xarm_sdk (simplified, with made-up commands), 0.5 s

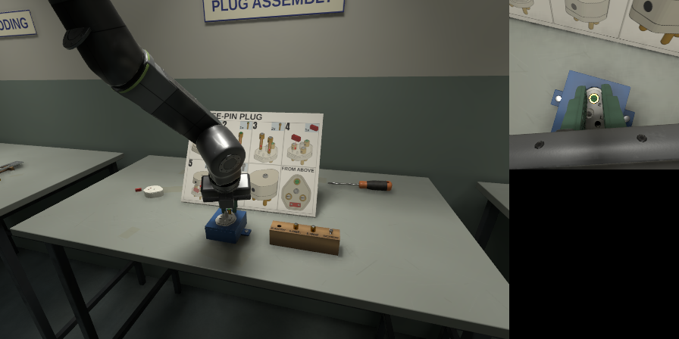R 656 -97 59, 45 21 -87, 43 -90 0, 16. Base. Camera 130 -383 417, 86 34 -39, 36 -93 -3
arm.set_servo_cartesian([655.7, -97.0, 59.0, -180.0, -29.8, 25.5])
arm.set_gripper_position(127)
base.move(0.0, 0.0, 0.0)

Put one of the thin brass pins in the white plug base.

arm.set_servo_cartesian([651.9, -152.5, 95.1, -179.6, -32.0, 35.4])
arm.set_gripper_position(189)
base.move(0.1, 0.1, 0.0)
